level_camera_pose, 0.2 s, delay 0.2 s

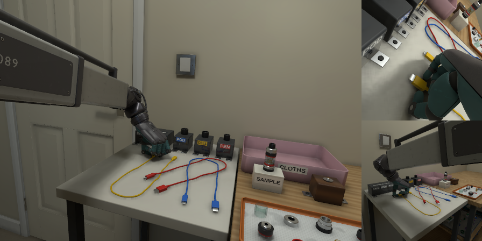R -76 307 720, -6 100 2, 93 6 -35, 10, tips 17 26 104, 18 67 102, 6 36 87, -8 31 78, -18 32 71. Base. Camera 302, 1 22 98, 100 -6 0
R481577430494600502593506465010t500500500i500500500m500500500r500500500l500500500 B500500500

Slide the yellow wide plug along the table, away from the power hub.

R480578430493600502593507465004t500506500i500498503r500500499l501500500
